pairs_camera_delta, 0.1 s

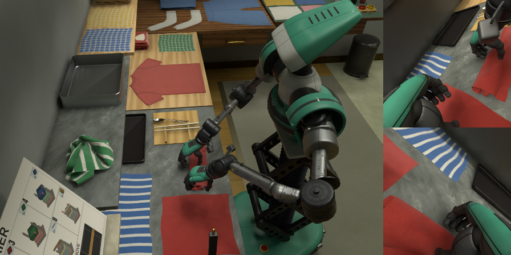R 3 167 1599, 11 74 67, -99 14 2, 46, tips 15 17 124, 21 77 125, 4 77 126, -13 78 122, -27 80 109. L 35 230 1384, 2 74 67, 90 28 -34, 45, tips 15 -17 124, 21 -77 125, 4 -77 125, -13 -77 122, -28 -80 109. Base. Camera 1210, 0 -75 -66

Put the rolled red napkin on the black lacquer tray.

R: position x=+0 y=+2 z=+2 grip=+1 thumb thumb_x=+0 thumb_y=-1 thumb_z=+0 index index_x=+0 index_y=+0 index_z=+0 middle middle_x=+0 middle_y=+0 middle_z=+0 ring ring_x=+0 ring_y=+0 ring_z=+0 little little_x=+0 little_y=+0 little_z=+0 | L: position x=+0 y=+0 z=+0 grip=+1 thumb thumb_x=+0 thumb_y=+0 thumb_z=+0 index index_x=+0 index_y=-1 index_z=+0 middle middle_x=+0 middle_y=+0 middle_z=+0 ring ring_x=+0 ring_y=+0 ring_z=+0 little little_x=+0 little_y=+0 little_z=+0 | base forward=+0 left=+0 turn_left=+0.0
